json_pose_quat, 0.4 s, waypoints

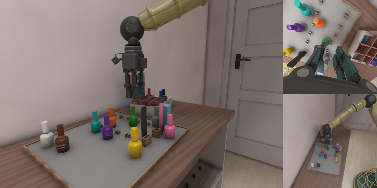R 717 -399 138, 0 -1 -100, 0 -100 1, 31. Camera 433 110 256, 44 -87 -21, -90 -44 -3
{"arm": {"position": [0.717, -0.399, 0.138], "rotation": [0.004, 1.000, -0.002, -0.001], "gripper": 0.031}}

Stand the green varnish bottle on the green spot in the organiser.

{"arm": {"position": [0.719, -0.378, 0.120], "rotation": [0.004, 1.000, -0.003, 0.000]}}
